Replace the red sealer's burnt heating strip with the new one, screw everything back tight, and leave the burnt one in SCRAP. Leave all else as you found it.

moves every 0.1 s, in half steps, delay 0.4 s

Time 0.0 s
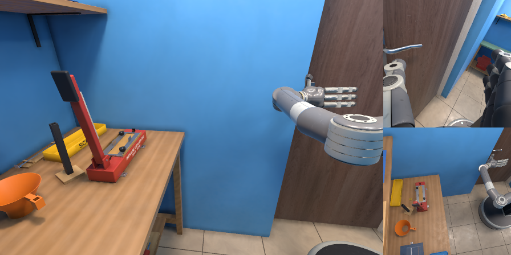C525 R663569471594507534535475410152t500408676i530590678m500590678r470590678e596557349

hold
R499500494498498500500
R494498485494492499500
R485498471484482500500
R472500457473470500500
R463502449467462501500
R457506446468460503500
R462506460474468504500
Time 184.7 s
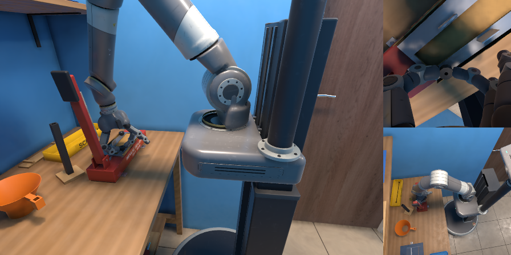C525 R430609426509599509573487567019t500476657i530599675m500518660r470600675e466458385

hold
Rt500499500
Ri500511493m500502500r500511493
Ri500514491r500518488
Ri500515490r500519487
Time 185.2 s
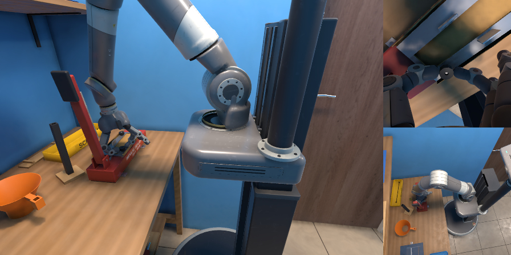C525 R430610426509599509573487567026t500473658i530599675m500522660r470600675e465459385

Ri500515489r500515489
Ri500512490r500509493
Ri500509493r500505495
R500500500495498505500t500505500i500505496m500495500r500503497
R500498500485496515500
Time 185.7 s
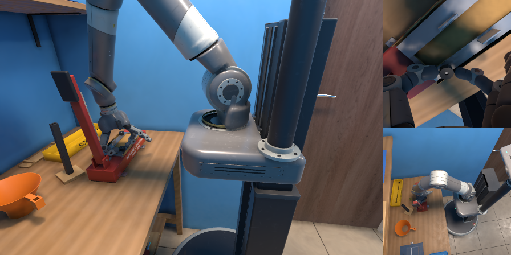C525 R430610426509599509573487567028t500473658i530609669m500524660r470611667e465459385

R500496502483498518500t500505500
R500496502492502510500t500504500m500501500
R500498498498522502500t500504497i500499501m500492496r500502498
R500498498500556500500t500511494i500495504m500482490r500499501
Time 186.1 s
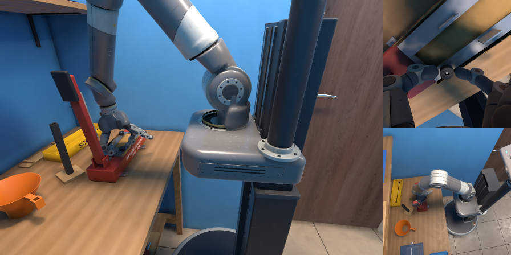C525 R430610426508599507573489568027t500473658i530624657m500523660r470621660e466458387

R502498500498580500500t500514491i500491507m500474484r500495504
R500498500500588500500t500513493i500492507m500477487r500493506
R500498498500588500500i500492506m500478488r500492506
R500498498500588500500t500511495i500492506m500480490r500492506
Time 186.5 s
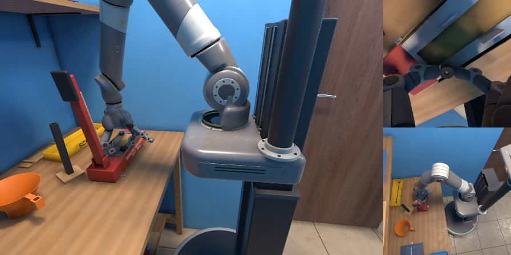C525 R429609426500600500577500564021t500477658i530624657m500521660r470621660e470456394

R500498498500588500500t500510495i500492505m500482491r500493505
R498498498500586500500t500509496i500492505m500484492e482518449
R498498498500586500500t500505498i500498502m500490496r500499500
R498498498502586500500t500501500i500504498m500499500r500503498
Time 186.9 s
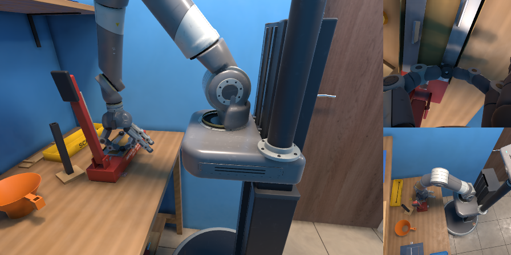C525 R430609426500600500600500504018t500478657i530616665m500519659r470614666e467457387

R498500498502568500500t500499500i500505497m500501500
Rt500497499m500502499
R500500498500480500500t500496499i500502498m500503499
R500500500500430500500i500501499m500502499e514482538
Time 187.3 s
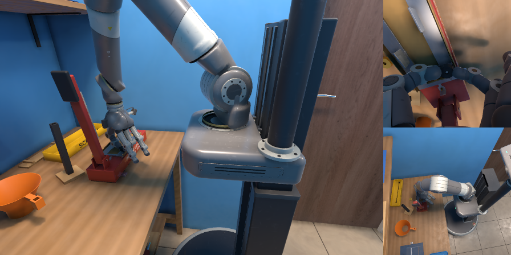C525 R430609426500600499580500440018t500478658i530607670m500519660r470608671e463461377

R503500504500400500500i500502498m500502500r500501499
R501500504500392500500r500506495
R500500502500392500500i500514489m500501500r500505496
R500498500500392500500t500500501r500507495
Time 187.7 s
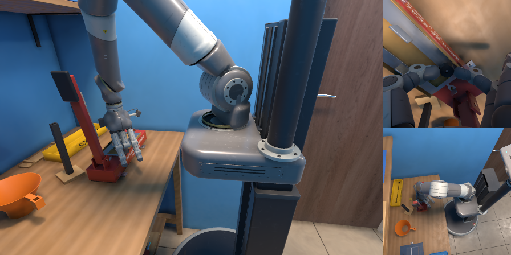C525 R429609425499600500564500423024t500475658i530611668m500522660r470612668e462463373

R500498502500392500500t500506501i500515488m500495500r500513489
R500500502500392500500t500505501i500509492
R500500500500416500500t500505500
R500500500t500502499m500496498
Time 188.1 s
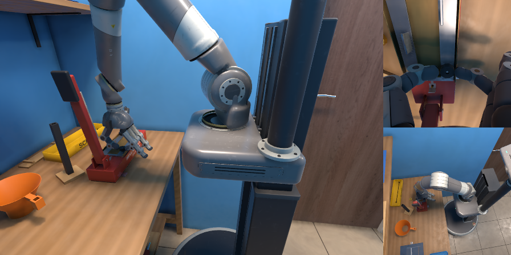C525 R429609426500600500600500493027t500473657i530610669m500524660r470612668e466458384

R500500500500514500500t500509494i500500499m500485491r500502498
R500500500500556500500t500515490i500497503m500475484r500498502e493504487
R502500498500580500500i500494505m500477486r500494505
R502498498500586500500t500514493i500493505m500477487r500493505
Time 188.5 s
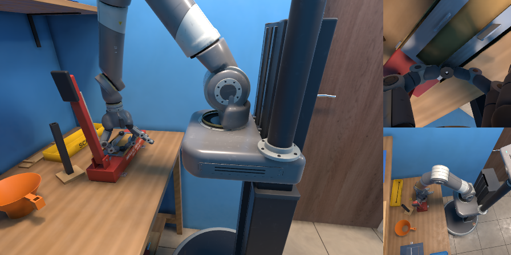C525 R429609426500600500577500564021t500476658i530621660m500521661r470620661e469456392

R500498498500586500500t500512494i500493505m500479489r500493505
R500498498500586500500t500511495i500494504m500480490r500494504
R499498496500586500500t500510495i500494504m500482491r500493504
R499498496500588500500t500509496i500494504m500483492r500493504
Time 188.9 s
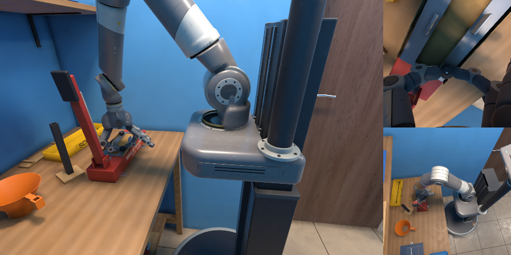C525 R430609426500600500594500535018t500478657i530617664m500519659r470617664e468457389

R499498496500586500500t500505498i500498501m500490496r500498501
R497500496500586500500t500501500i500503498m500499500r500504498
R497500496500568500500t500499500m500501500r500505497e490514469
Rt500497499m500502499
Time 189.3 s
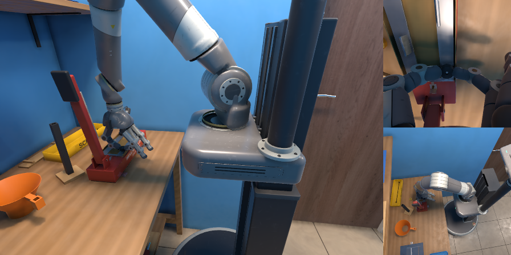C525 R430609426500600500595500470018t500478657i530609669m500519660r470609669e465459381

R500500498500480500500t500496499m500503499
R500500500500430500500
R500500502502400500500
R501500504500392500500i500507495r500507495
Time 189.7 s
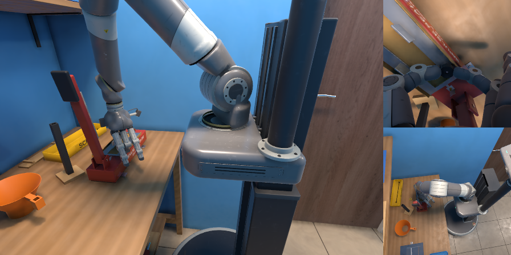C525 R430609425500600499560500420021t500477658i530609670m500521661r470609669e462463373

R500498502500392500500t500500501i500511492r500510492
R500498502500392500500i500510492m500501500r500511492
R500500500500392500500t500505501i500510492m500496500r500510492
R500500502500394500500e518488549
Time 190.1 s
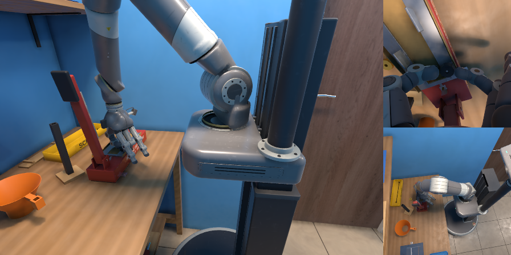C525 R429609425500600500588500453027t500474657i530610669m500523660r470610668e464460378

R500500502500416500500t500505500
Rt500501499i500501499m500496499
R500500498498514500500t500509495i500496503m500486493r500497503
R502500498498556500500t500515491i500493506m500476485r500493506
